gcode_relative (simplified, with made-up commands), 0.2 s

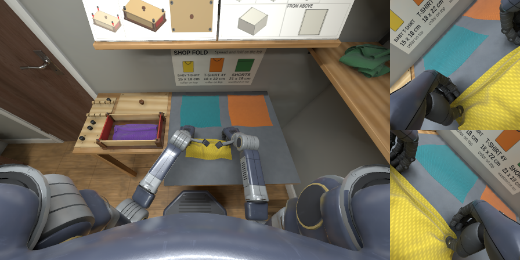R 437 -169 15, 0 0 -100, 99 17 0, 20, tips 15 28 124, 21 63 125, 4 64 125, -13 63 122, -27 65 109. L 446 24 16, 0 0 -100, -98 18 0, 17, tips 15 -31 124, 21 -63 125, 4 -63 125, -12 -63 122, -28 -64 109. Base. Head 0 60. Camera 99 0 724, 50 0 -87, 0 -100 0

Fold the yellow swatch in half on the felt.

T1 G91 G1 X-1.5 Y-0.3 Z-0.6 A0.0 B0.0 C0.0 S34.6
T1 M100 (thumb) 0.3 -5.4 -0.6
T1 M100 (index) -0.2 4.2 0.0
T1 M100 (middle) 0.1 4.5 -0.1
T1 M100 (ring) 0.0 5.2 -0.1
T1 M100 (little) 0.6 4.2 -0.2
T2 G91 G1 X0.8 Y-0.2 Z-0.5 A0.0 B0.0 C0.0 S24.1
T2 M100 (thumb) 0.0 2.6 -0.1
T2 M100 (index) -0.1 -3.0 -0.2
T2 M100 (middle) 0.1 -2.7 -0.7
T2 M100 (ring) 0.0 -1.9 -0.1
T2 M100 (little) -0.4 -3.0 0.0
